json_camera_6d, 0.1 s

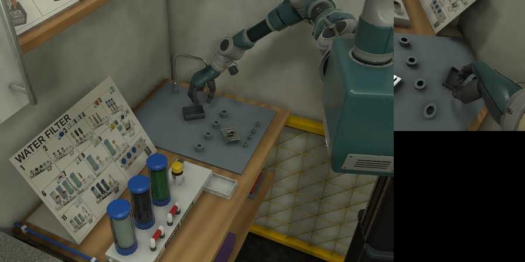R 22 -112 1536, 1 77 63, -98 13 -14, 25, tips 15 27 124, 24 67 125, 6 66 125, -10 40 66, -21 39 60. Base. Camera 962, -2 -77 -64
{"arm": {"position": [0.022, -0.112, 1.536], "rotation": [0.190, 0.619, -0.762, -0.982, 0.127, -0.142], "gripper": 0.025, "thumb": [0.015, 0.027, 0.124], "index": [0.024, 0.067, 0.125], "middle": [0.006, 0.066, 0.125], "ring": [-0.010, 0.040, 0.066], "little": [-0.021, 0.039, 0.060]}, "base": [0.000, 0.000, 0.000]}

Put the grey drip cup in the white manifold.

{"arm": {"position": [0.021, -0.111, 1.537], "rotation": [0.190, 0.619, -0.762, -0.982, 0.127, -0.141], "gripper": 0.023, "thumb": [0.015, 0.029, 0.125], "index": [0.024, 0.065, 0.125], "middle": [0.006, 0.065, 0.125], "ring": [-0.010, 0.040, 0.066], "little": [-0.021, 0.039, 0.060]}, "base": [0.000, 0.000, 0.000]}
